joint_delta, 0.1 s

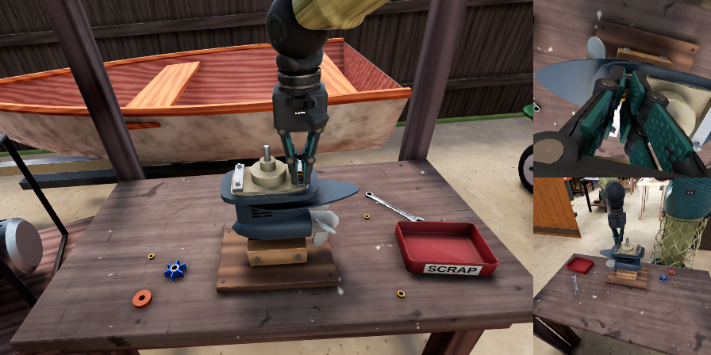R joints 125 47 39 113 -76 -61 -137, 682 -281 263, 0 0 -100, -15 99 0, 8. Torso joints 702. Base. Camera 236 -331 553, 80 20 -56, 20 -98 -7

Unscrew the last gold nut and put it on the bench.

R503500500500503498500493 B500500500
